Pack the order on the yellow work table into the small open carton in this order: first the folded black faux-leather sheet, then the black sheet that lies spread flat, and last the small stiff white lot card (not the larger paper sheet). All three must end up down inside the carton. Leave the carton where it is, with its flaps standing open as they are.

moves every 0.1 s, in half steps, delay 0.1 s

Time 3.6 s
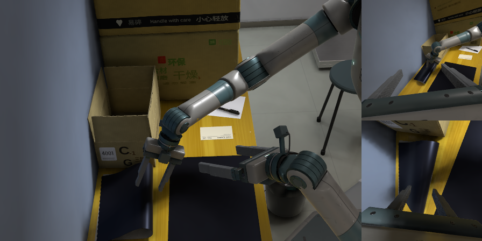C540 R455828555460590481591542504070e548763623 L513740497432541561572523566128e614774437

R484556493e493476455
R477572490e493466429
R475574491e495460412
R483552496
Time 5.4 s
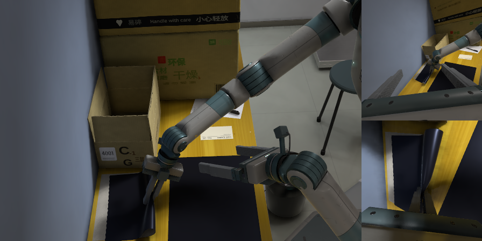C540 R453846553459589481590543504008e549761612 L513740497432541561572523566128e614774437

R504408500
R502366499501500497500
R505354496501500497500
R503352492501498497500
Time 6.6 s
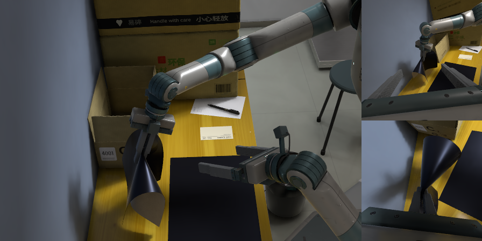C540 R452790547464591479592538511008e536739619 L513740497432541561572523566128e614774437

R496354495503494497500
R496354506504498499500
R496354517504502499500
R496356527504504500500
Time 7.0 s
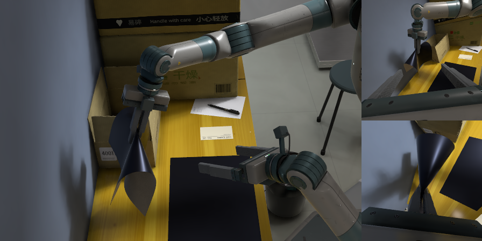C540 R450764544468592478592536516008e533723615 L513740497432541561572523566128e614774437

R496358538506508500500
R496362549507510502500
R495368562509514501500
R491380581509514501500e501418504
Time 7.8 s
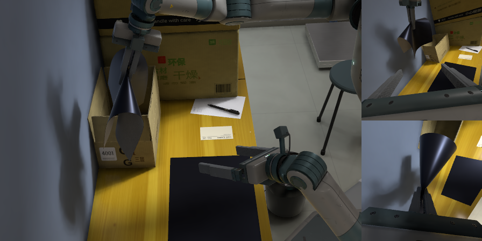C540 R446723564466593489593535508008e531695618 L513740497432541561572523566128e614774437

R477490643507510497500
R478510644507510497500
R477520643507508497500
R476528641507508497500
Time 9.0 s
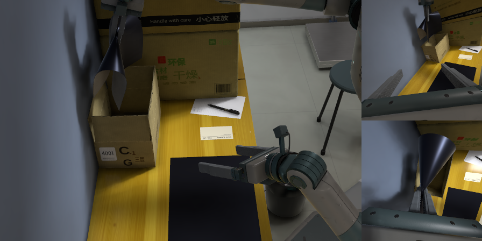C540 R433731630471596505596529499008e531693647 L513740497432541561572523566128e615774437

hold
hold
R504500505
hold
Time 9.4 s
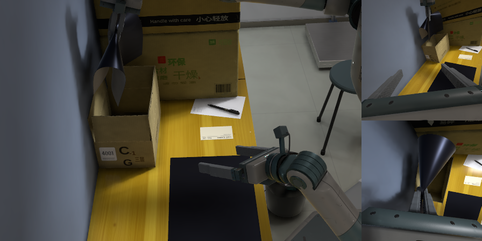C540 R432732636472596506596528498008e531693648 L513740497432541561572523566128e615774437

hold
hold
hold
hold
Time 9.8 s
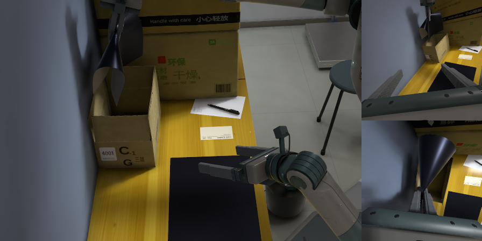C540 R431732636472596506596528498008e531693648 L513740497432541561572523566128e615774437

R510496503
hold
hold
R508498503
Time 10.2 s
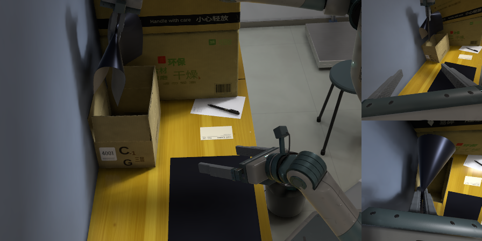C540 R432732636472596506596529498008e531693649 L513740497432541561572523566128e615774437

hold
hold
hold
hold
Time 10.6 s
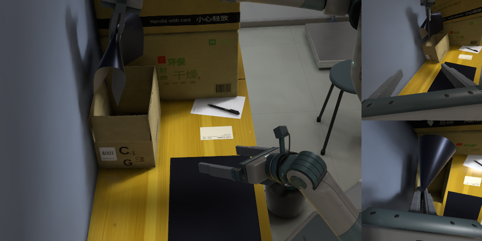C540 R432732636472596506596528498008e531694650 L513740497432541561572523566128e615774437

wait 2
R504532500500490500500
R505564496500482500500
R504592494500482500500
R503600492e501578513 Le496500501
R503606492496496501500
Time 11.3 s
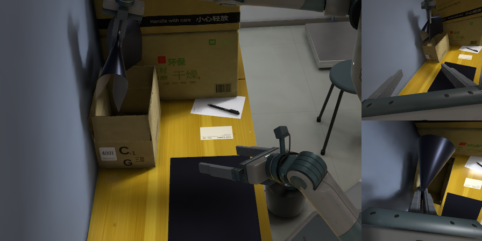C540 R432740635471596504596528505008e531700653 L513740497432541561572523566128e615774437

R502612493494498502500
R493618503493500505500
R484620513492502507500
R475622525491504510500
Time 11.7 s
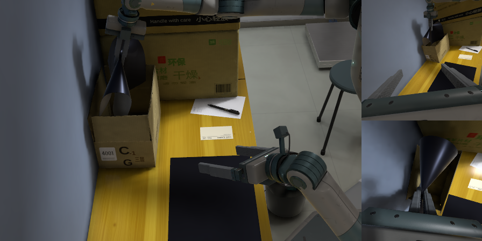C540 R432759634471596502595529506008e532714656 L513740497432541561572523566128e615774437

R469622530490504513500
R462618528490504519500
R456612524492502523500
R455606518491502527500
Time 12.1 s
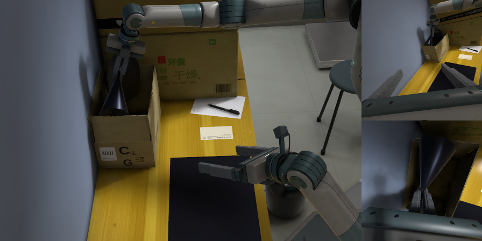C540 R426779638465594497594535502008e533724657 L513740497432541561572523566128e615774437

R463600510491500525500
R498594505489500511500
R535584501489498494500
R565570500490498476500
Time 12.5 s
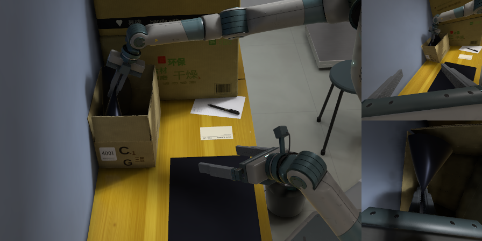C540 R420797640454589493589546500008e536734657 L513740497432541561572523566128e615774437

R582562500493496466500
R587554498499498464500
R583548497504500466500
R560532500505502474500
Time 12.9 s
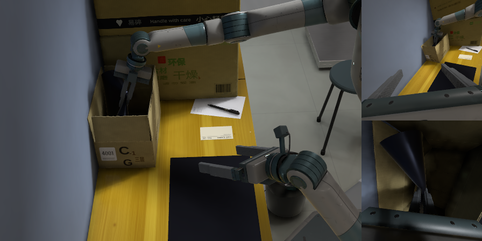C540 R431808640468594489595532499008e537738658 L513740497432541561572523566128e615774437

R535516501503500486532
R512500502501500497500
R499494503500500504500
R497492503500500506500
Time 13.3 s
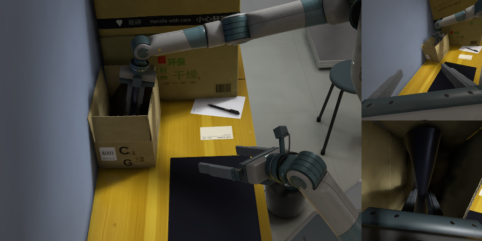C540 R438813639478597491598522500041e537739657 L513740497432541561572523566128e615774437

R499494503500500504497
hold
hold
hold
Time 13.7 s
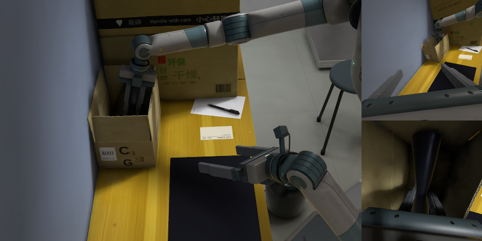C540 R437812640475597491597525500038e538740658 L513740497432541561572523566128e615774437

hold
R492488501500500504526
R481478501500500506540
R477464503501500508540
R481450501500500506519
R493422503504502505500
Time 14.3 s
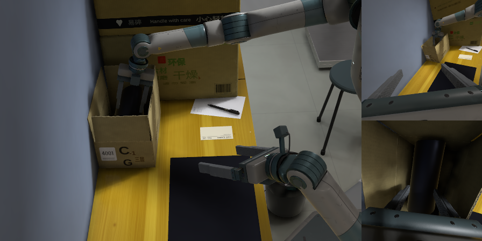C540 R434810640473596491596527500078e537738657 L513740497432541561572523566128e615774437

R505392502505502502500e498472522
R520370503507502502500
R533366497509500501506
R552378479511494500500
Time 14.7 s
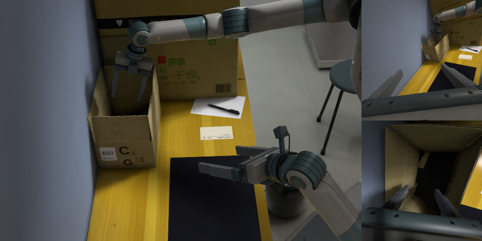C540 R433795640471595494596529500086e537734662 L513740497432541561572523566128e615774437

R567400458514486499503
R582440431516476498500
R590474413516470498500
R593502398516464498500
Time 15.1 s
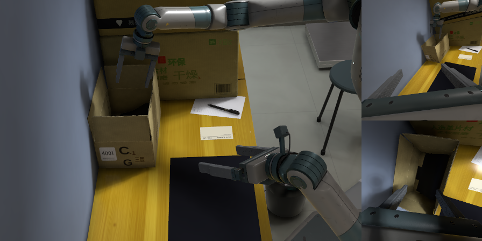C540 R443777634470595499595530508095e538732669 L513740497432541561572523566128e615774437

R594516396516462498506
R594530396516460498500
R592540397517458500503
R591552399517456500500
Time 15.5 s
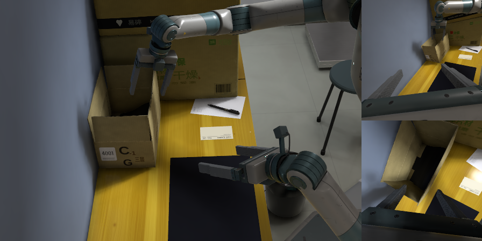C540 R456778619470595502592529527101e540737669 L513740497432541561572523566128e614774437

R588560403515456500504
R585570410515454500500
R582578414515454500504
R578584420514454503500
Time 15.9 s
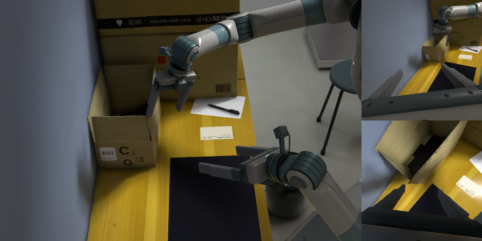C540 R472788601468595504580525554107e541744665 L513740497432541561572523566128e614774437

R574588421514454503503
R572588426513452501500
R570588427513452499500
R568586428513452499500
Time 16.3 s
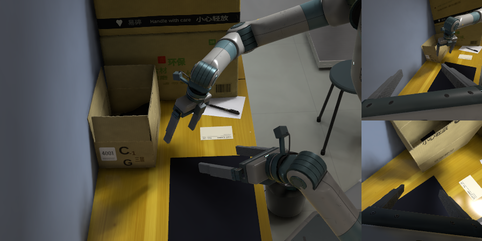C540 R484802587465594504563520575114e544752661 L513740497432541561572523566128e614774437

R567582430512452497503
R563578432512452497500
R562576434514454497500
R560574435514454497500
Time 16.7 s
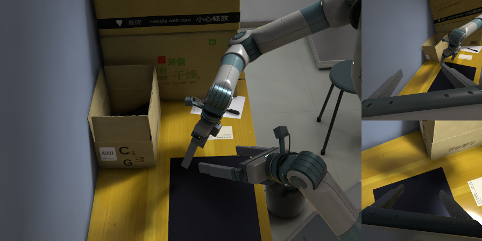C540 R495816575466594501539513591117e546758655 L513740497432541561572523566128e614774437

R560574435513454495500
R559572438513454495500
R554566442514456497500
R539546459510468498500
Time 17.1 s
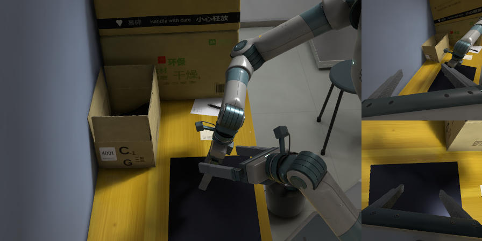C540 R503828566467594501517506598117e547762647 L513740497432541561572523566128e614774437

hold
hold
hold
hold
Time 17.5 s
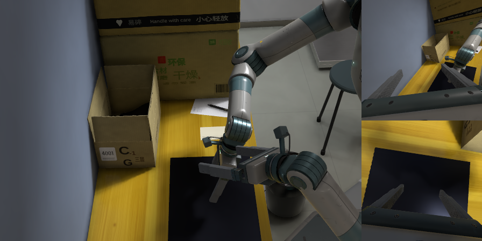C540 R509835559468595501500500600117e547764642 L513740497432541561572523566128e614774437

hold
R503498501
hold
R501498502
hold
R498498501
hold
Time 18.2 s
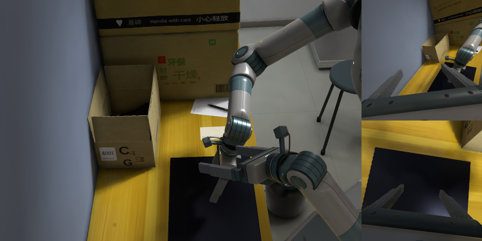C540 R509835559468595500500500600117e547764642 L513740497432541561572523566128e614774437

hold
hold
R501518502
R496538501
R496554501
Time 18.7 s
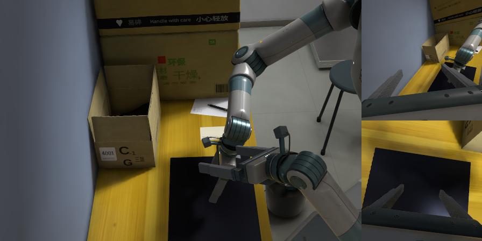C540 R509836559468595500500500600117e548764642 L513740497432541561572523566128e614774437

R494556500
R496548501
R499538503
R503528501
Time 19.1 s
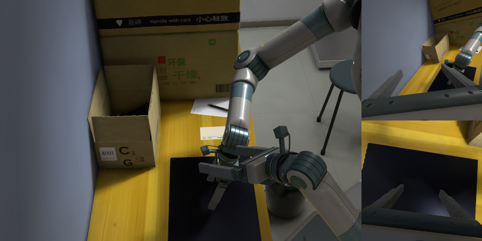C540 R508845559469595500501500600117e550767640 L513740497432541561572523566128e614774437

R503520501
R503520503500498500490
R503520503499498498490
R503520503499500498490
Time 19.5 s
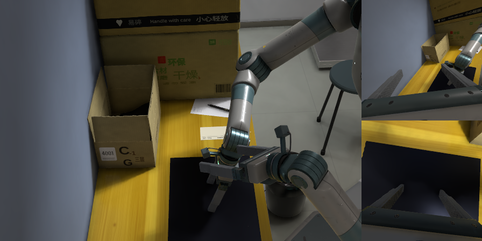C540 R508847559468595500500500600117e551768640 L513740497432541561572523566128e614773437

R501520504499500498490
R503520503499500498490
R502520506500500500490
R502520506500500500490
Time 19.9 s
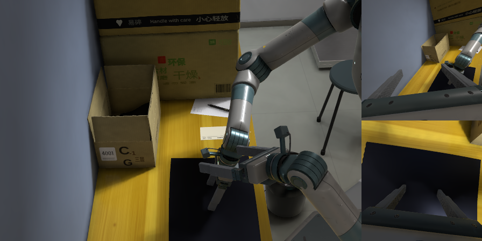C540 R508847559468595500500500600103e550768639 L513740497432541561572523566128e614774437

R502520506500500500490
R502520506499500498490
R504520505499500498490
R504520505499500498490
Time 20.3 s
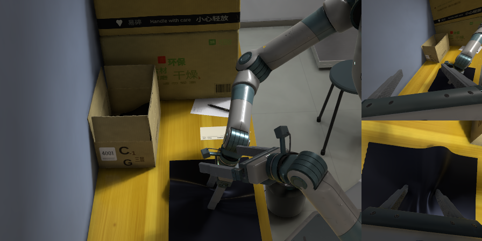C540 R507847558468595500500500600089e550768639 L513740497432541561572523566128e614774437

R504520505499500498490
R504520505499500498490
R504520505499500498490
R504520505500502500490
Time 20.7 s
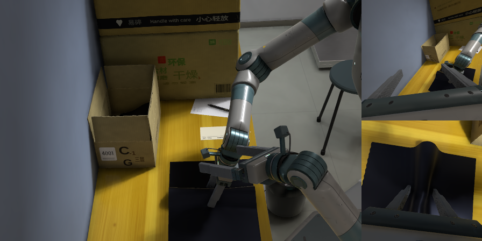C540 R507847558468595500500500600073e550768639 L513740497432541561572523566128e614774437

R504520505500502500490
R505520507500500500490
R505520507499500498490
R505520507499500498490
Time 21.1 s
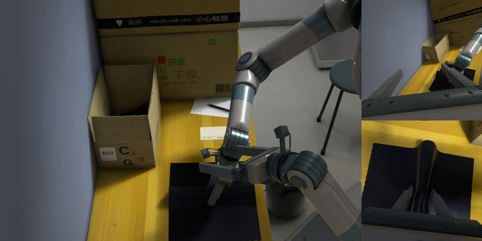C540 R507847558468595500500500600057e551768639 L513740497432541561572523566128e614774437

R505520507501500497490
R504520505501500497490
R504520505499500498490
R504520505499500498490
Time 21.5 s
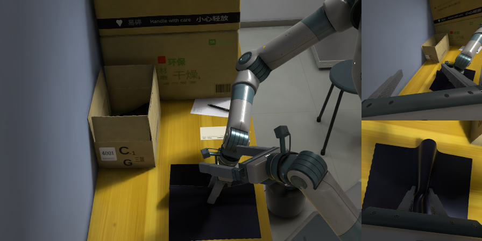C540 R507847558468595500500500600041e550768639 L513740497432541561572523566128e614774437

R503520507499502498490
R503520507502502499490
R504520505500500500490
R504520505500500500490
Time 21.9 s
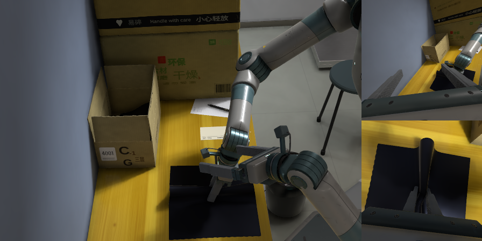C540 R507847559468595500500500600025e550768639 L513740497432541561572523566128e614774437

R504520505499500498491
R505520507501500497491
R505520507501500497495
R504520505501500497495
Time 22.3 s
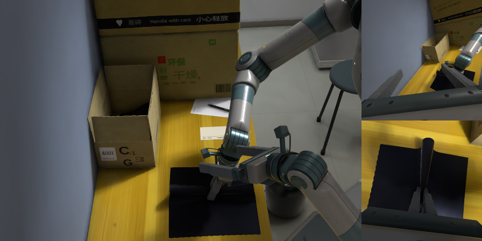C540 R507847558468595500500500600009e551768639 L513740497432541561572523566128e614774437

hold
hold
hold
R505496507500502500500
R505468507500504500500
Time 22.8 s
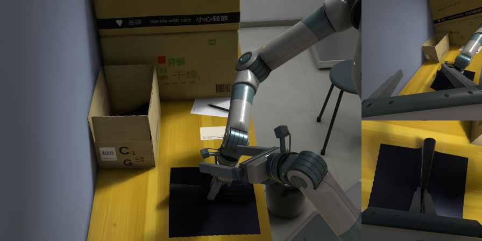C540 R507847558468595500500500600006e550768639 L513740497432541561572523566128e614774437

R502428506498508501500
R501390504496512501500
R503368503494516502500e468450513
R503362507494516502500
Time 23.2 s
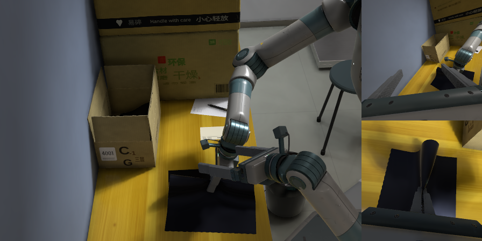C540 R508835559468595500504501600003e548766641 L513740497432541561572523566128e614774437

R501360513492516501500
R501362519489516500500
R501362523485514500500
R501364530481512501500
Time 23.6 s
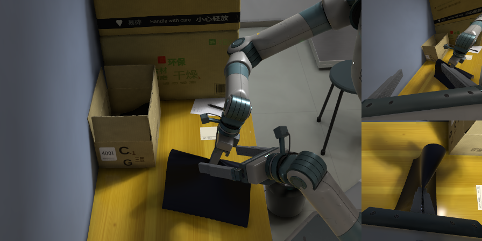C540 R508812561467594498514507599003e544757645 L513740497432541561572523566128e614773437

R499364535478510500500
R498366539477510501500
R493366537476510499500
R487368533475512497500
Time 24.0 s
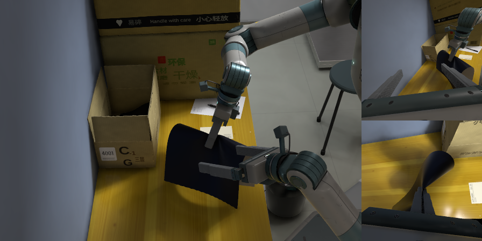C540 R507790566466593488520519596003e541750654 L513740497432541561572523566128e614774437

R480366525476512494500
R473366519478514494500e482436524
R465368514478516494500e476412527
R458368508480518493500e475406519
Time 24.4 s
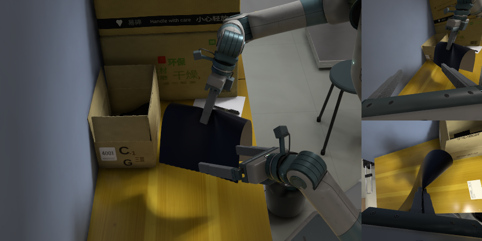C540 R503768570468592478527531591003e539742661 L513740497432541561572523566128e614774437

R451370502480518493500
R445372502480518493500
R436380508483522494500
R428388520483528496500
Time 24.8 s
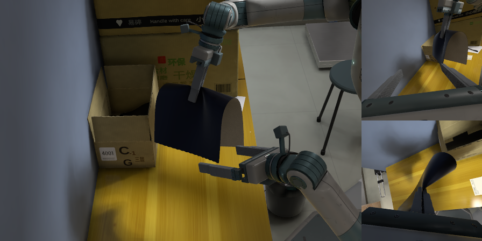C540 R495747570469591471538540584003e535727662 L513740497432541561572523566128e614773437

R419404539489536500500 L503498503
R411420557495542504500
R409442575501544508500
R411460585506546509500
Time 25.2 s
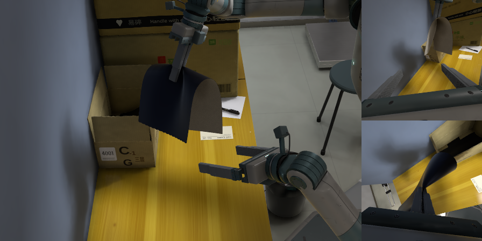C540 R482733575465589472552544573003e533717661 L513740497432541561572523566128e615774437

R414478592510546509500
R417488595513546510500
R421498598514546509500
R424504601518546508500
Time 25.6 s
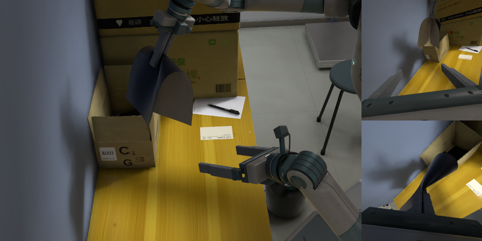C540 R466728591455588488569543558003e533711663 L513740497432541561572523566128e615774437

R425508603520546507500
R427512604519544505500
R427512604519544505500
R427514604521544505500
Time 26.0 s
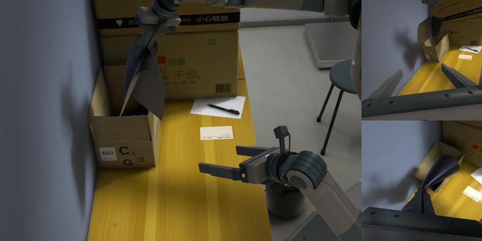C540 R453730607452587509581540543003e533707662 L513740497432541561572523566128e615774437

R429514603522544502500e493468460
R428514602522544502500e490456448
R433510596520540501500
R438508589518538502500
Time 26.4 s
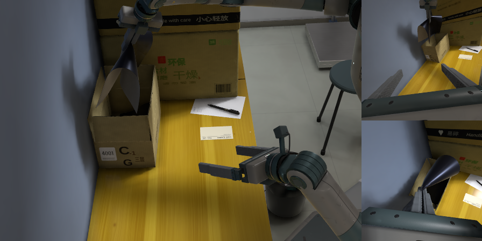C540 R442733622456585529589536528003e532702657 L513740497432541560572523566128e615774437

R449506576515532500500
R460506563513526501500
R476504542
hold
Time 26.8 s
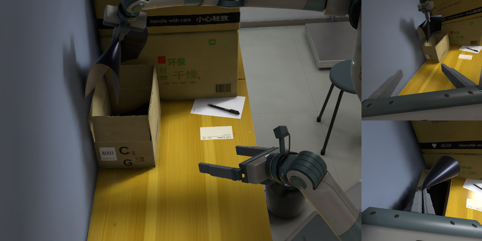C540 R431735636465582545593534512003e530696645 L513740497432541560572523566128e615774437

hold
hold
hold
hold
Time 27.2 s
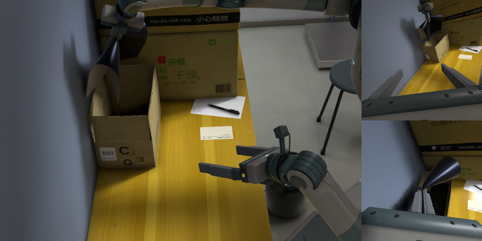C540 R430735638465581547593534511003e530696642 L513740497432541561572523566128e615774437

hold
hold
hold
R507498502
hold
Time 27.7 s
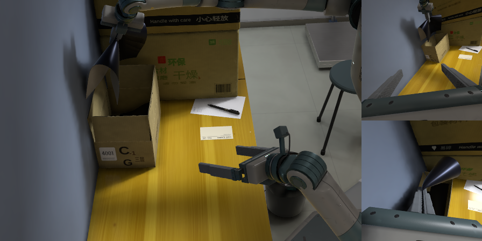C540 R430735637464581547593534511003e530696642 L513740497432541561572523566128e615774437

hold
hold
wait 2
R508506503500490500500
R510514504500478500500
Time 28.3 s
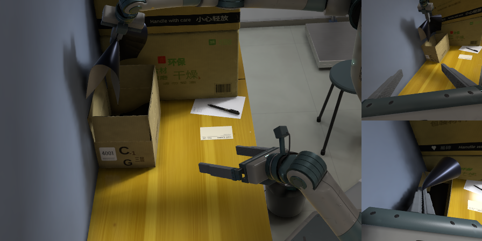C540 R430735637465581547593534511003e530696643 L513740497432541561572523566128e615774437

R513520506500470500500
R516524507500468500500
R515536505500468500500
R513550501500472500500
